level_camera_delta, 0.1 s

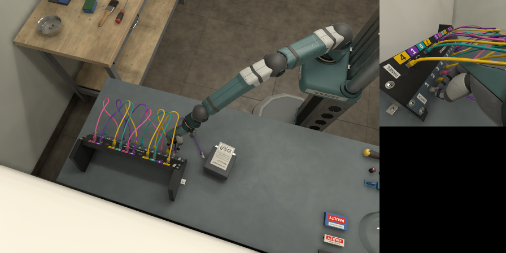R -135 1177 363, -8 79 -61, -96 9 25, 1, tips 14 35 125, 16 57 126, 6 45 62. Base. Camera 2090, -5 93 38, 100 5 0

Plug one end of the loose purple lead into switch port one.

R500502498498501502499t502517494i503483494m500500500 B500500500
